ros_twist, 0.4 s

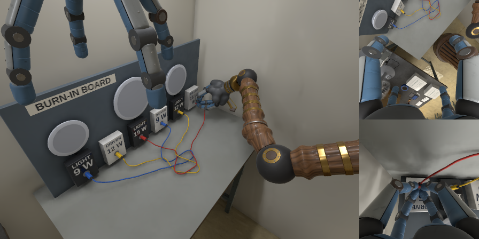R 913 -297 65, 71 19 -67, 27 81 52, 7, tips 0 -16 178, 15 5 178, 0 11 175, -10 -2 175. L 619 280 501, 0 0 -100, 0 -100 0, 195, tips 0 110 179, 110 0 179, 0 -110 179, -110 0 179. Camera 347 397 616, 57 -55 -60, -68 -73 2

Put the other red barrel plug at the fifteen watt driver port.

right_twist: {linear: {x: 0.009, y: 0.002, z: 0.000}, angular: {x: 0.00, y: 0.00, z: 0.00}}
right_gripper: {position: 0.000}
right_thumb: {thumb_x: 0.000, thumb_y: 0.000, thumb_z: 0.000}
right_index: {index_x: 0.000, index_y: 0.000, index_z: 0.000}
right_middle: {middle_x: 0.000, middle_y: 0.000, middle_z: 0.000}
right_ring: {ring_x: 0.000, ring_y: 0.000, ring_z: 0.000}
left_twist: {linear: {x: 0.000, y: 0.000, z: 0.000}, angular: {x: 0.00, y: 0.00, z: 0.00}}
left_gripper: {position: 0.195}
left_thumb: {thumb_x: 0.000, thumb_y: 0.000, thumb_z: 0.000}
left_index: {index_x: 0.000, index_y: 0.000, index_z: 0.000}
left_middle: {middle_x: 0.000, middle_y: 0.000, middle_z: 0.000}
left_ring: {ring_x: 0.000, ring_y: 0.000, ring_z: 0.000}
